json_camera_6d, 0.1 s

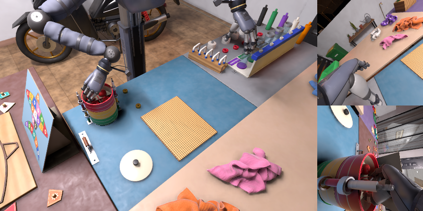R -316 -42 915, -58 51 64, -11 72 -68, 24, tips 15 19 124, 15 73 125, 6 44 74, -10 40 66, -21 39 59. L 338 -261 848, -1 65 76, -56 -63 53, 96, tips 15 12 123, 21 -106 124, 4 -106 125, -13 -107 122, -28 -104 102. Base. Camera 818, 1 -65 -76
{"right": {"position": [-0.316, -0.042, 0.915], "rotation": [0.805, 0.470, 0.363, -0.114, 0.723, -0.682], "gripper": 0.024, "thumb": [0.015, 0.019, 0.124], "index": [0.015, 0.073, 0.125], "middle": [0.006, 0.044, 0.074], "ring": [-0.010, 0.040, 0.066], "little": [-0.021, 0.039, 0.059]}, "left": {"position": [0.338, -0.261, 0.848], "rotation": [-0.827, 0.426, -0.368, -0.563, -0.634, 0.531], "gripper": 0.096, "thumb": [0.015, 0.012, 0.123], "index": [0.021, -0.106, 0.124], "middle": [0.004, -0.106, 0.125], "ring": [-0.013, -0.107, 0.122], "little": [-0.028, -0.104, 0.102]}, "base": [0.000, 0.000, 0.000]}

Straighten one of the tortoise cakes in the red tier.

{"right": {"position": [-0.316, -0.039, 0.918], "rotation": [0.805, 0.469, 0.363, -0.114, 0.723, -0.682], "gripper": 0.019, "thumb": [0.015, 0.022, 0.124], "index": [0.015, 0.068, 0.125], "middle": [0.006, 0.044, 0.074], "ring": [-0.010, 0.041, 0.066], "little": [-0.021, 0.039, 0.059]}, "left": {"position": [0.337, -0.262, 0.848], "rotation": [-0.827, 0.426, -0.368, -0.563, -0.633, 0.531], "gripper": 0.096, "thumb": [0.015, 0.012, 0.123], "index": [0.021, -0.106, 0.124], "middle": [0.004, -0.106, 0.125], "ring": [-0.013, -0.107, 0.122], "little": [-0.028, -0.104, 0.102]}, "base": [0.000, 0.000, 0.000]}
